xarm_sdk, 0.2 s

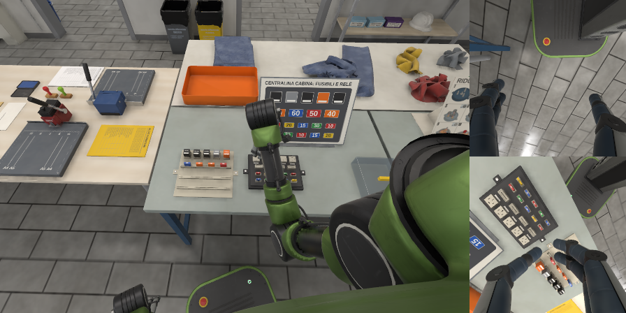R 485 -270 1018, -5 6 -100, -64 77 8, 17, tips 0 -18 146, 12 17 147, -12 17 147. L 129 255 720, 4 2 -100, -99 11 -4, 126, tips 0 75 145, 12 -74 147, -12 -74 147. Base. Head -21 56. Camera 98 -19 1655, 52 -20 -83, -35 -94 0
right.set_servo_cartesian([484.8, -269.7, 1018.5, 175.2, -0.1, -140.2])
right.set_gripper_position(117)
right.move_thumb(0.0, -17.7, 145.5)
right.move_index(11.5, 16.9, 146.7)
right.move_middle(-11.5, 16.8, 146.8)
left.set_servo_cartesian([129.0, 255.4, 719.6, -177.9, 1.4, -96.4])
left.set_gripper_position(850)
left.move_thumb(0.0, 75.2, 145.4)
left.move_index(11.5, -74.1, 146.5)
left.move_middle(-11.5, -74.1, 146.5)
base.move(0.0, 0.0, 0.0)
head.move(-20.6, 56.2)

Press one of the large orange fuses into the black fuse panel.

right.set_servo_cartesian([484.7, -272.0, 1017.8, 175.1, -0.1, -140.2])
right.set_gripper_position(115)
right.move_thumb(0.0, -18.4, 144.8)
right.move_index(11.5, 16.8, 146.8)
right.move_middle(-11.5, 16.9, 146.9)
left.set_servo_cartesian([129.1, 253.9, 720.1, -178.0, 1.5, -96.5])
base.move(-7.9, -49.1, 5.1)
head.move(-20.7, 56.3)
